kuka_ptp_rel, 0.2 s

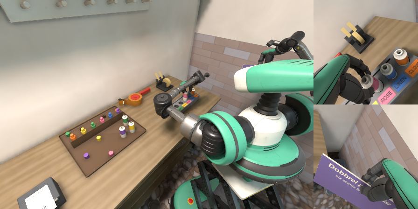R joints 130 87 -73 117 -95 106 -136, 395 -394 342, 0 0 -100, 94 -33 0, 0, tips 15 39 124, 23 52 126, 5 52 125, -10 43 56, -22 42 51. L joints 93 23 -80 94 47 -90 81, 583 13 107, 2 -3 -100, -98 -22 -1, 26, tips 16 -25 124, 24 -66 125, 7 -66 125, -10 -42 56, -22 -41 51. Torso joints 212. Base. Camera -177 538 717, 72 -27 -63, -34 -94 2

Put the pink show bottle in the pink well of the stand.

L: PTP_REL {A1 -1.27, A2 0.09, A3 -0.68, A4 -0.08, A5 -1.22, A6 1.04, A7 0.49}
L: GRIP(11.4)
